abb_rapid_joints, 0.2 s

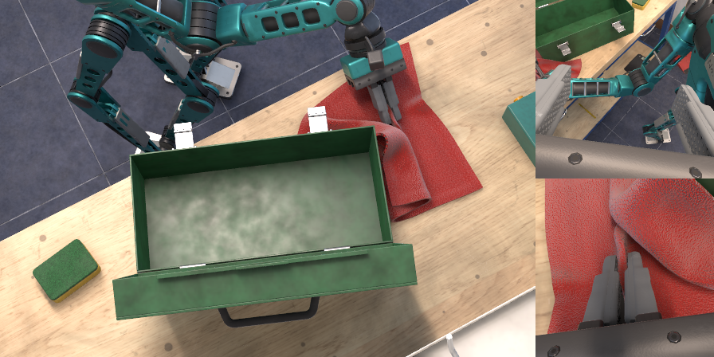R joints 30 -11 -10 86 135 89 51, 583 -224 21, 50 -56 -66, -75 -66 -1, 8. L joints 92 36 -28 109 -53 90 -12, 290 70 456, -8 -84 -54, -97 20 -16, 94. Torso joints 220. Camera 623 -842 1463, -14 29 -95, 95 30 -5
T_ROB_R: MoveAbsJ [30.1,-10.6,-10.0,86.1,135.2,88.5,50.7], vmax, fine, tool0;
T_ROB_R: g_MoveTo 8.5;
T_ROB_L: MoveAbsJ [92.2,35.6,-27.7,108.7,-53.3,89.7,-12.0], vmax, fine, tool0;
T_ROB_L: g_MoveTo 94.0;
Set_torso [220.5];

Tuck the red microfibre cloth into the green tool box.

T_ROB_R: MoveAbsJ [30.1,-10.6,-9.5,85.3,135.9,88.6,50.6], vmax, fine, tool0;
T_ROB_R: g_MoveTo 4.5;
T_ROB_L: MoveAbsJ [92.3,35.4,-27.9,108.4,-53.4,89.8,-12.1], vmax, fine, tool0;
